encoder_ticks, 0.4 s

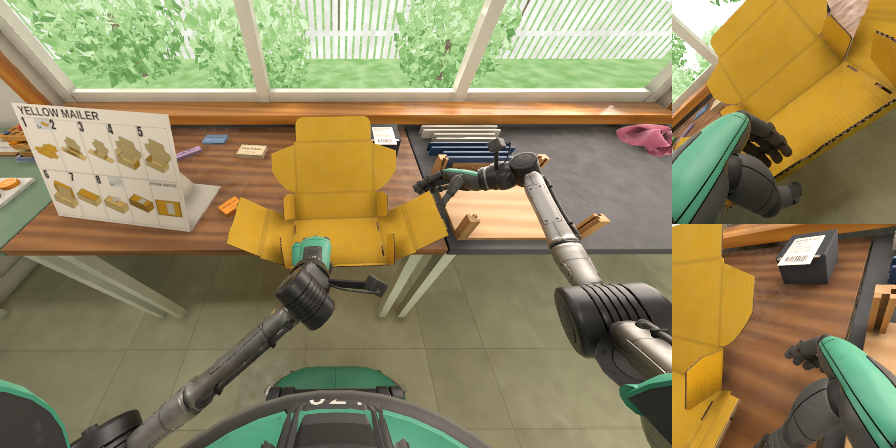R joints 41 32 -11 59 80 -76 0, 583 -263 841, -27 73 -63, 96 17 -21, 96, tips 15 -12 123, 21 106 124, 4 106 125, -13 107 122, -28 104 102. L joints 6 18 -49 131 -26 -87 50, 373 29 832, 18 1 -98, -98 -3 -18, 30, tips 15 -24 124, 21 -70 125, 4 -70 125, -12 -70 122, -28 -72 109. Torso joints 254. Base. Head 0 45. Camera 129 -1 1299, 62 0 -79, -1 -100 0
2518,2411,1928,2722,2962,1178,2047,96,15,-12,123,21,106,124,4,106,125,-13,107,122,-28,104,102,2113,2256,1487,3538,1748,1059,2614,30,15,-24,124,21,-70,125,4,-70,125,-12,-70,122,-28,-72,109,254,0,0,2048,2044,2565

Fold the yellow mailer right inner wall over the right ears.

2517,2411,1928,2721,2962,1178,2046,96,15,-13,123,21,105,124,4,107,125,-13,107,122,-28,105,102,2126,2248,1514,3470,1796,1098,2617,31,15,-24,124,21,-70,126,4,-70,125,-12,-70,122,-27,-72,109,254,0,0,2048,2044,2565
